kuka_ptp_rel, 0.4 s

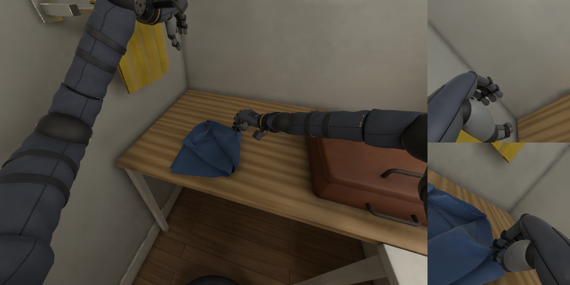R joints 100 26 -126 77 -127 -6 -127, 698 -35 861, 32 36 -88, 59 65 48, 0, tips 14 40 125, 22 51 126, 2 50 125, -12 47 122, -28 49 109. L joints 85 26 -39 81 38 -73 25, 729 175 1192, 55 -9 -83, -82 14 -56, 47, tips 15 -16 124, 21 -78 125, 4 -78 125, -13 -78 122, -27 -80 109. Torso joints 581. Base. Head 6 43. Camera 133 8 1298, 73 7 -68, 10 -100 0

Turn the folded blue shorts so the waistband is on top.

R: PTP_REL {A1 -5.80, A2 3.00, A3 14.77, A4 5.35, A5 -3.36, A6 14.99, A7 -2.44}
L: PTP_REL {A1 -0.02, A2 0.03, A3 0.01, A4 0.05, A5 0.00, A6 -0.01, A7 0.02}
L: GRIP(46.8)
